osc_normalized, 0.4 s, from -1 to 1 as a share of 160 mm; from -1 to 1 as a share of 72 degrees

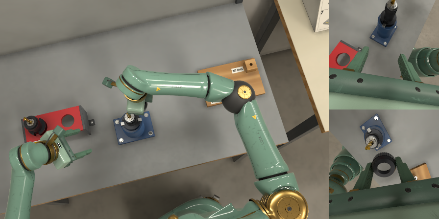R 533 -68 1082, 0 -1 -100, 82 -57 1, 49. L 525 150 1042, 3 -64 -77, -100 -4 -1, 66. Camera 204 16 2240, 23 -12 -97, -50 -87 -1

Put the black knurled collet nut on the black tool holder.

[-0.001, 0.212, 0.019, -0.001, -0.004, 0.007, 0.29, 0.000, 0.000, 0.000, 0.000, 0.000, 0.000, -0.20]
